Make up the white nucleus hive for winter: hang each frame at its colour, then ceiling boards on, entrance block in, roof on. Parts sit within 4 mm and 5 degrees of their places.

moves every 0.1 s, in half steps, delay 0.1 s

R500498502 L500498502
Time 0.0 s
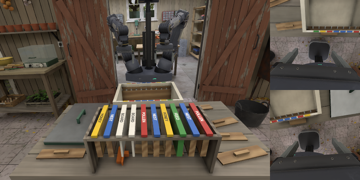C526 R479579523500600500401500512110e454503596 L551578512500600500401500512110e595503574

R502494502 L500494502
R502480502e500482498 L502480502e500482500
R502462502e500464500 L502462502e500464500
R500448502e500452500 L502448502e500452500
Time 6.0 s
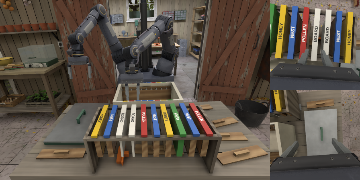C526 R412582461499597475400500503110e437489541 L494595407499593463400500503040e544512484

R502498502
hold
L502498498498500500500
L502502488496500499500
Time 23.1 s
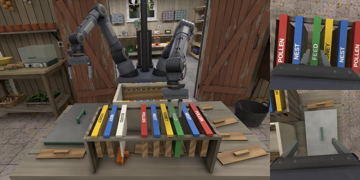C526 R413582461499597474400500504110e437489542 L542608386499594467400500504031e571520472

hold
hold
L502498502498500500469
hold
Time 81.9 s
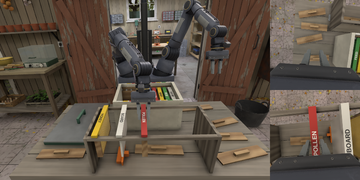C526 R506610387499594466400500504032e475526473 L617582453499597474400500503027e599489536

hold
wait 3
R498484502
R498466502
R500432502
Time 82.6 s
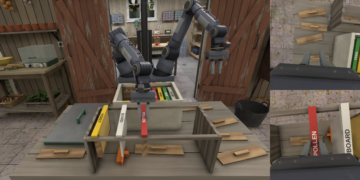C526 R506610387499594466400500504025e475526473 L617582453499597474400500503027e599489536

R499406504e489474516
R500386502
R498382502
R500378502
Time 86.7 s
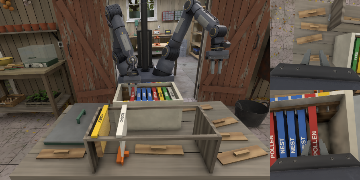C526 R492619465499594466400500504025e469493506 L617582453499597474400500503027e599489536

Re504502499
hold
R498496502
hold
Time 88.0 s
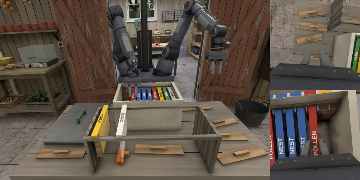C526 R492621465499594466400500504028e470494505 L617582453499597474400500503027e599489536

R498474502
R498450502
R498428500500500500512
R496418489
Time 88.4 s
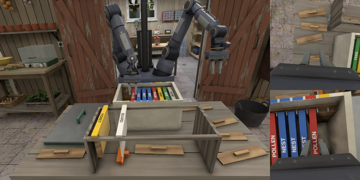C526 R492616465499594466400500504028e465491510 L617582453499597474400500503027e599489536

R493422472
R488444447
R485464421
R481482404
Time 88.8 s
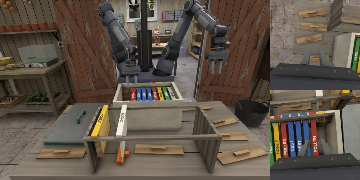C526 R491601459499594466400500504040e454489518 L617582453499597474400500503027e599489535

R479488394
R477490393
R477488393
R477488391
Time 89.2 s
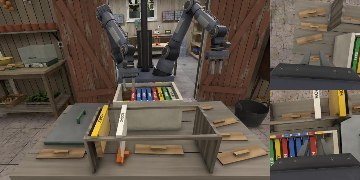C526 R488598441499594467400500504040e453493508 L617582453499597474400500503027e599489536

R478490396
R480490400
R483490415498498500500
R488492436
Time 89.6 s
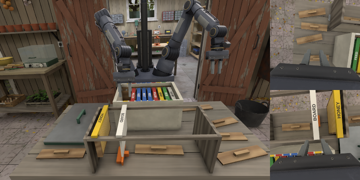C526 R483596417499594467400500504040e453501496 L617582453499597474400500503027e599489536

R492496462498500500500
R495498483
hold
hold
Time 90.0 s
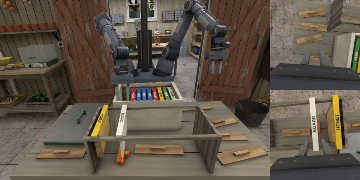C526 R481595407499594466400500503040e453505491 L617582453499597474400500503027e599489536

hold
R498502491
R497510475
R496524448
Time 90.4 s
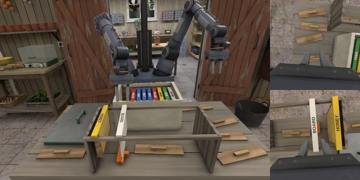C526 R481595405499594466400500503040e453505491 L617582453499597474400500503027e599489536

R498534430500500500492
R496544428
R496546438
R497538465
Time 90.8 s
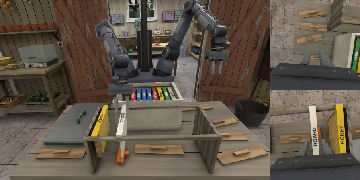C526 R481602393499594466400500503040e456516480 L617582453499597474400500503027e599489536

R499530484
R500514498
hold
R500498502
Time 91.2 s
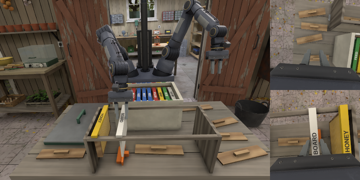C526 R481609388499594466400500503032e457522476 L617582453499597474400500503027e599489536

R498498502500500500468
hold
hold
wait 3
R500486502
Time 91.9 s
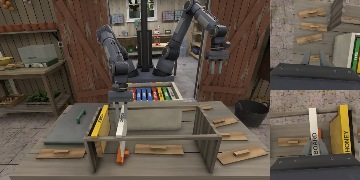C526 R481609388499594466400500503024e457522476 L617582453499597474400500503027e599489536

R500468502
R500436502e493482513
R500412502e492476519
R500392502e498472522
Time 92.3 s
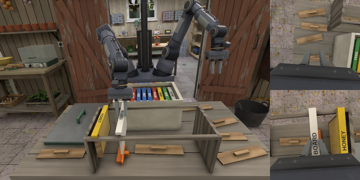C526 R481603388499594466400500503024e457520477 L617582453499597474400500503027e599489536

R500384502e504472521
R500378502e506476520
R498390508
R499414524
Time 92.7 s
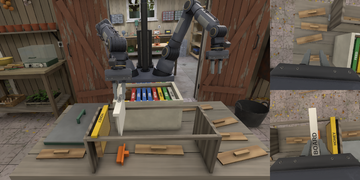C526 R481580388499594466400500503024e457514482 L617582453499597474400500503027e599489536

R497436544
R495464576
R494486601
R493498617
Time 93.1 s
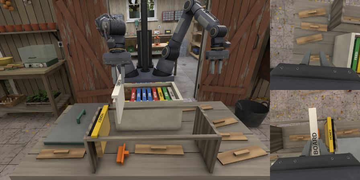C526 R480566396499594466400500503024e455506490 L617582453499597474400500503027e599489536

R492500619
R493500617
R494502621
R494502621
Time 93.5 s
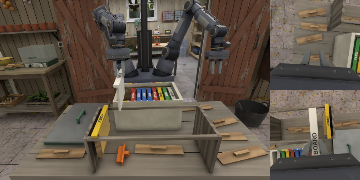C526 R479566420499594465400500503024e448494510 L617582453499597474400500503027e599489536

R494502619
R494502619
R494504619500500500500
R494512611
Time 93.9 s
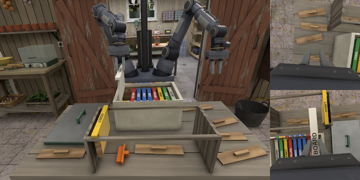C526 R478567444499594466400500503024e443489530 L617582453499597474400500503027e599489536

R495520595
R496522569
R497516544
R498508520
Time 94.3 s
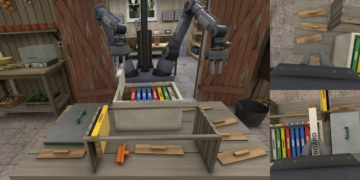C526 R477571463499594465400500503024e439488546 L617582453499597474400500503027e599489535

R500502508
R500498502
hold
R500500502
R500512502
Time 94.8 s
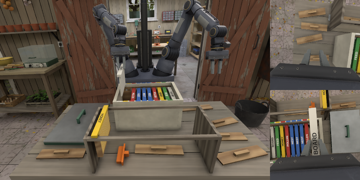C526 R477572466499594466400500503024e439488548 L617582453499597474400500503027e599489535

R500528502
R498558502500500502500
R500584502501500504500
R500604502502500509500
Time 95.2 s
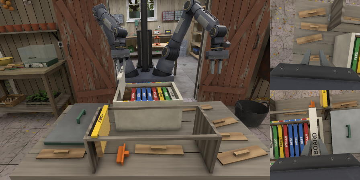C526 R477576466499594466400500503024e439488545 L617582453499597474400500503027e599489536

R500610502502500513500
R497610504500500512500
R497598505500500510500
R495576505501500506500
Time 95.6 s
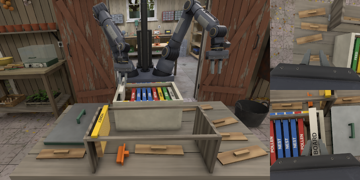C526 R476598465492594466400493503024e445489526 L617582453499597474400500503027e599489536

R493556505
R491540502500500502500e511514457
R493528503
R495520503
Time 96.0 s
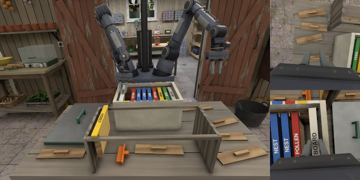C526 R475614466489593466401489503024e450492512 L617582453499597474400500503027e599489536

R498516502
R500508502
hold
hold
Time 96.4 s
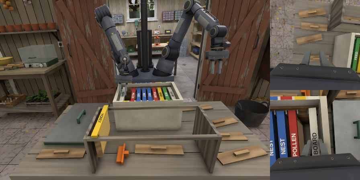C526 R475617466488593466401489503024e451494508 L617582453499597474400500503027e599489536

R500498502500500500510
R500498502500500500503
hold
hold
hold
